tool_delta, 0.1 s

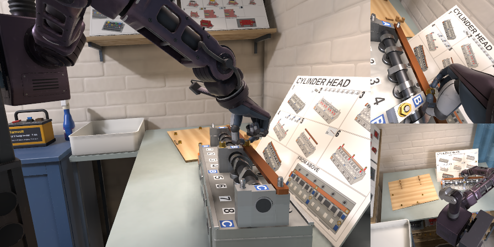R 130 165 514, 0 100 0, 87 0 50, 8, tips 15 25 90, 16 53 91, 6 38 58, -8 34 53, -18 33 47. Base. Camera 294, -1 21 98, 100 5 0

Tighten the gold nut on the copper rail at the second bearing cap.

R500500500500500500498t490501500i509497500m500500499r500500499l500500500
